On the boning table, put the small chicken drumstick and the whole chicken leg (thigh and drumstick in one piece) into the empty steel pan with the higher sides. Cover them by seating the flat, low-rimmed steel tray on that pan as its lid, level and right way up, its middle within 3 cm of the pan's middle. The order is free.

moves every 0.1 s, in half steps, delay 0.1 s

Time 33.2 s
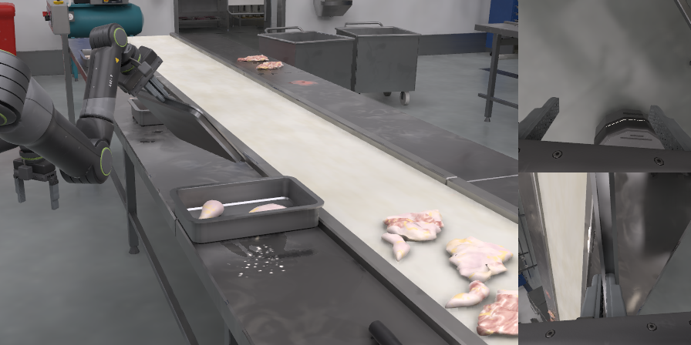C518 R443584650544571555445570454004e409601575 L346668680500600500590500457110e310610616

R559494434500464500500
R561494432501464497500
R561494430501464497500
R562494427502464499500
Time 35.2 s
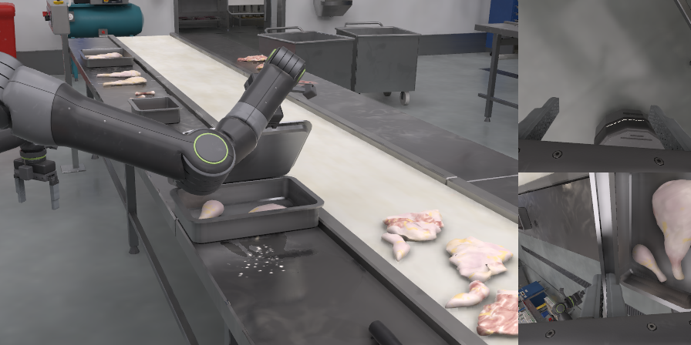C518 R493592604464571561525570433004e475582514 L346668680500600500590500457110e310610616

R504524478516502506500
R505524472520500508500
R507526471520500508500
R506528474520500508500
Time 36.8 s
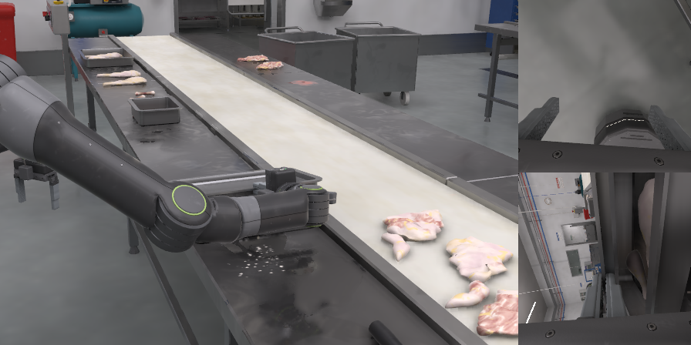C518 R499621586454514588505599486004e466598495 L346668680500600500590500457110e310610616

R499526491516500506500
R499524491514500507500
R500518493511500505500
R498514494
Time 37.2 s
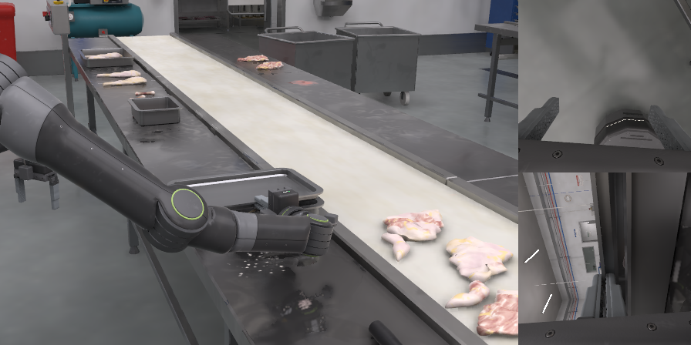C518 R500627584453502588500600498004e464602502 L346668680500600500590500457110e310610616

R497506495501502502500
hold
hold
hold
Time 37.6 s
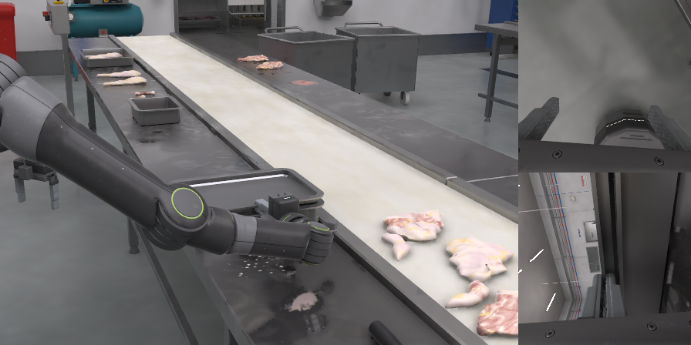C518 R500629584454500589500600500004e464603505 L346668680500600500590500457110e310610616

L499498498
R496500498500500500510
R496500498500500500507
hold
hold
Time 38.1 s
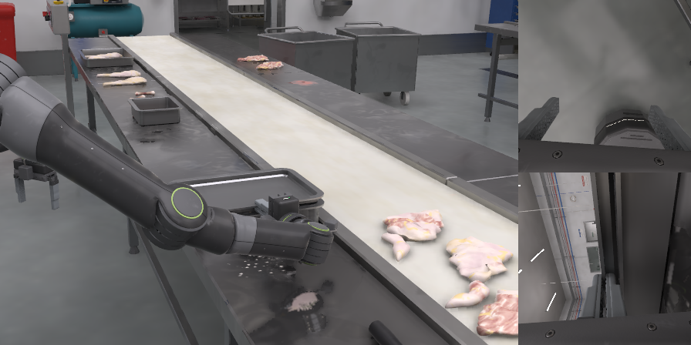C518 R500629584454499589500600501004e464603505 L346668680500600500590500457110e310609616

hold
hold
R498494497
R503494486
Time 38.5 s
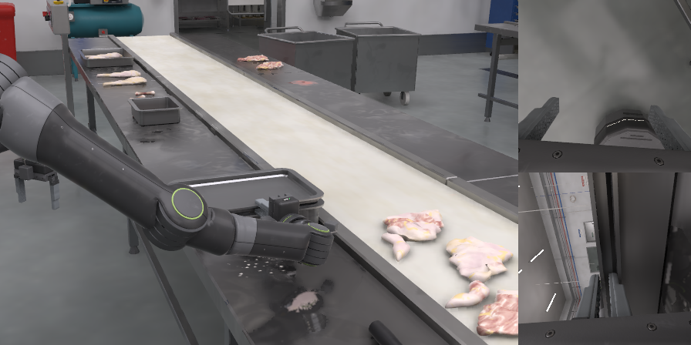C518 R500629584454500589499600500011e464603505 L346668680500600500590500457110e310610616

R508496476
R508496468
R510490464500500500540
R516478456500500500540
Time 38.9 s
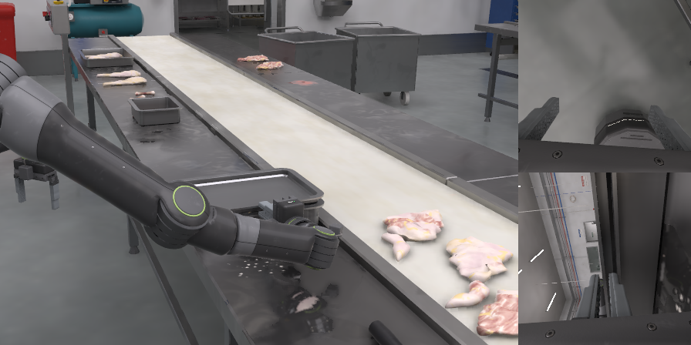C518 R502629578454500589499600500011e465601504 L346668680500600500590500457110e310610616

R521462445500500500540
R522448439499500498540
R522440439502500499538
R517448450
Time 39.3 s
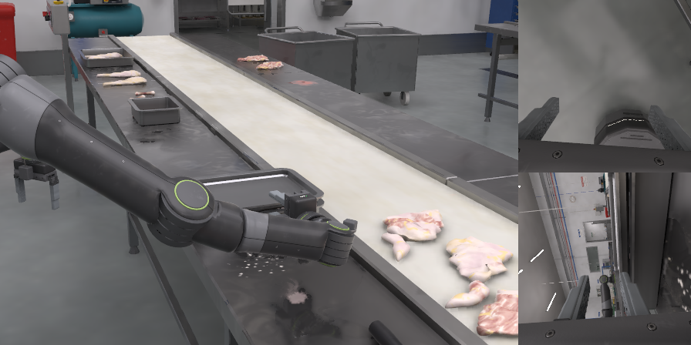C518 R508620566454500589500600500043e467597496 L346668680500600500590500457110e310610616

R509462467
R502480484
R497492495500500500500
hold
